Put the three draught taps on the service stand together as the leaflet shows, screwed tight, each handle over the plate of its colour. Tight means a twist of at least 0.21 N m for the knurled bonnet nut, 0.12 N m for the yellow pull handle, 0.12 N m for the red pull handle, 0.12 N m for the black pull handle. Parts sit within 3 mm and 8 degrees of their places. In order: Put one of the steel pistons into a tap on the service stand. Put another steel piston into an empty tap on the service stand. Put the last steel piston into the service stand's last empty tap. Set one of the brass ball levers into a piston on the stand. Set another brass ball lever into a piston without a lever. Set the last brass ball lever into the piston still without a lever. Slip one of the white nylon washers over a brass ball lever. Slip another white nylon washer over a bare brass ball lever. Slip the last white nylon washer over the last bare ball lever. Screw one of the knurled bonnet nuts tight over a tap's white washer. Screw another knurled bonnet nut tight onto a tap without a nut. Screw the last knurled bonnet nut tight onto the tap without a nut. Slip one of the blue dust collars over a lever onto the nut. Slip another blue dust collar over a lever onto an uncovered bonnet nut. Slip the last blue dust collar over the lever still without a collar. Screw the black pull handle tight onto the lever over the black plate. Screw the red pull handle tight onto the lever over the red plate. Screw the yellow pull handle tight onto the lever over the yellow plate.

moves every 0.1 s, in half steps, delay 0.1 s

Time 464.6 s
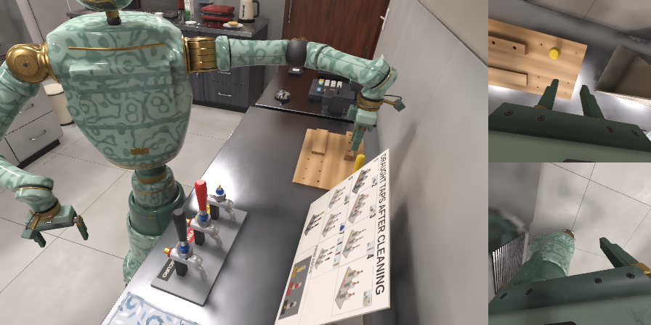C537 R367689388500600500403500476110e305629426 L595627437497600501470500405042e548573490

L546556528e502502478
L525546513e502502485
L508530502
L501512498
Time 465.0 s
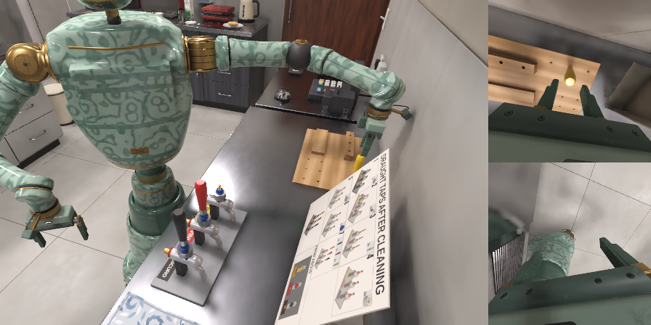C537 R367689388500600500403500476110e305628426 L603637443497600501470500405042e548573486

hold
hold
hold
hold
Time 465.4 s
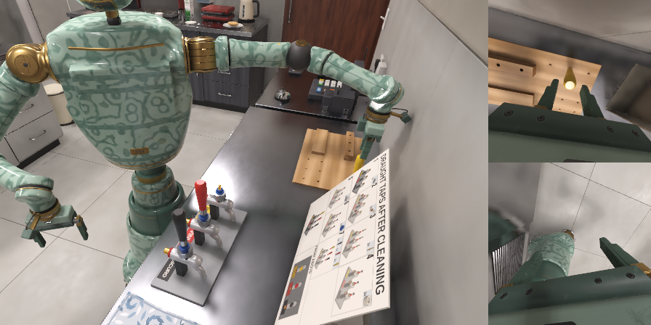C537 R367689388500600500403500476110e305629426 L603638442498600501469500405042e548573486

hold
L498500499
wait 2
L500498500
hold
L500500500
L500512500
L499524502
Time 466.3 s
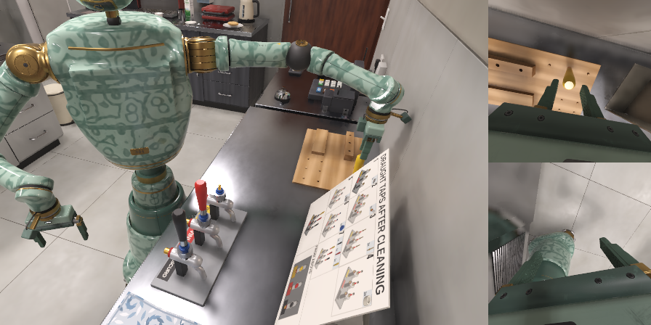C537 R367689388500600500403500476110e305629426 L603639442498600501469500405042e548573486

L499534502499502497500
L499538502
L499532502
L500520500
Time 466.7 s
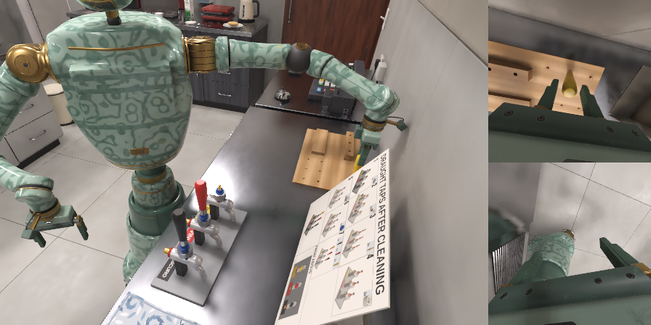C537 R367689388500600500403500476110e305629426 L603647442499600501468500405042e548575485

L500510500
hold
hold
L499498502500500500476
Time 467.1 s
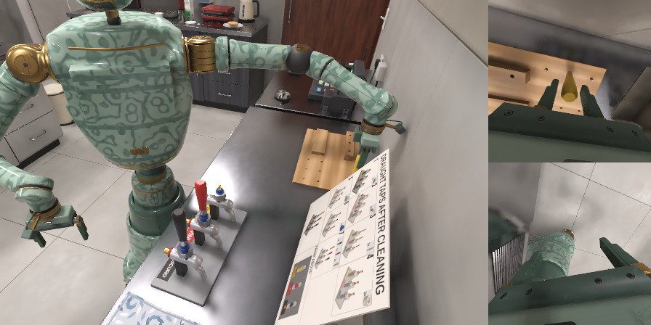C537 R367689388500600500403500476110e305629426 L603648442499600500468500405042e548575485

hold
hold
hold
L500496500
L500486500
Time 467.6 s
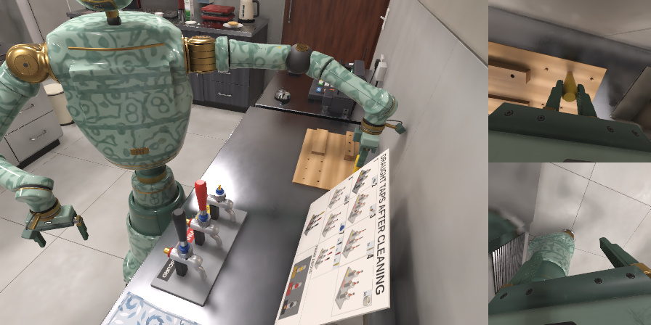C537 R367689388500600500403500476110e305629426 L603648443499600501468500405026e548575485

L500474500500500500490
L499468502
L499472502
L500484500
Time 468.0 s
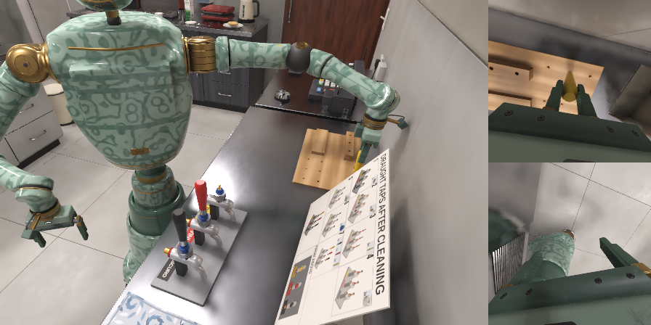C537 R367689388500600500403500476110e305629426 L603643443499600500468500405026e548574486

L500494500
hold
hold
hold
L482494494
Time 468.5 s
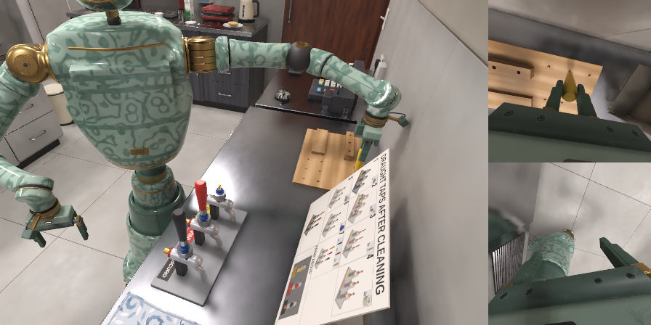C537 R367689388500600500403500476110e305629426 L603642442499600501468500405026e548574486

L464488486500498500500
L439478473
L418472465
L407470461499498502500
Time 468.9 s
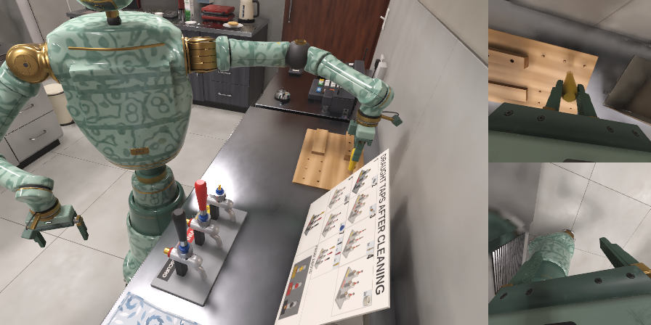C537 R367689388500600500403500476110e305629426 L594639438500600500469501405026e548574491

L403470459
L403470459501498503500
L402470461501498503500
L403468459501498503500
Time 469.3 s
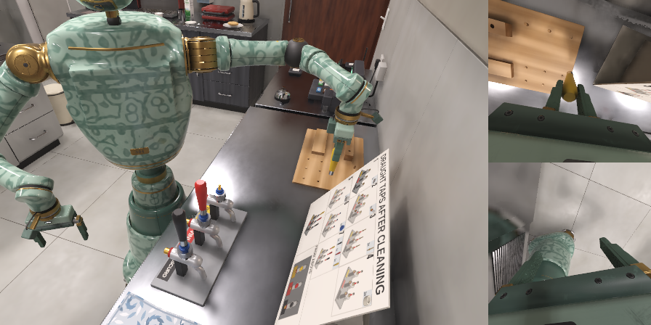C537 R367689388500600500403500476110e305629426 L574633429500600500471500404026e547574496

L402468458501498503500
L402470458
L402470458501498503500
Re500500500 L402470461e502478462
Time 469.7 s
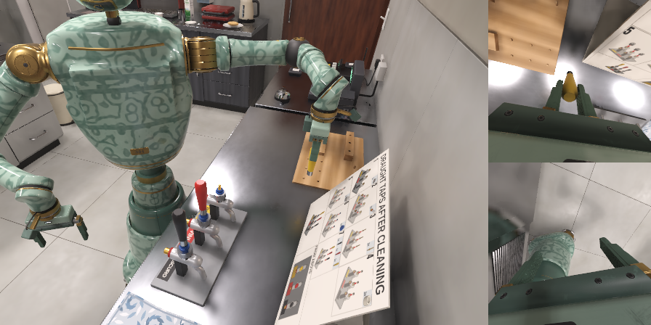C537 R367689388500600500403500476110e305629426 L552625419500600500472500404026e548572491

L401468460499498502500
L403468459500498500500
L402470458502498501500
L402470458
